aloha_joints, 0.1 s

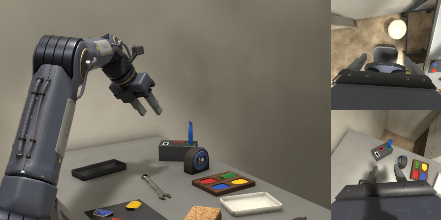R joints 3 28 -26 57 -34 60 33, 559 -576 172, 26 -57 -78, -80 -58 16, 46. L joints -38 31 1 54 -17 107 36, 445 26 254, 0 0 -100, 0 -100 0, 110. Torso joints 328. Base. Camera -755 -216 464, 93 -29 -21, -30 -95 -2
[-0.655, 0.546, 0.023, 0.944, -0.297, 1.863, 0.620, 1.00, 0.053, 0.487, -0.456, 1.003, -0.587, 1.040, 0.571, 0.42, 0.328, 0.000, 0.000, 0.000]

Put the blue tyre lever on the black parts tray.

[-0.655, 0.546, 0.023, 0.943, -0.297, 1.864, 0.620, 1.00, 0.078, 0.601, -0.530, 0.956, -0.630, 0.926, 0.768, 0.42, 0.328, 0.000, 0.000, 0.001]
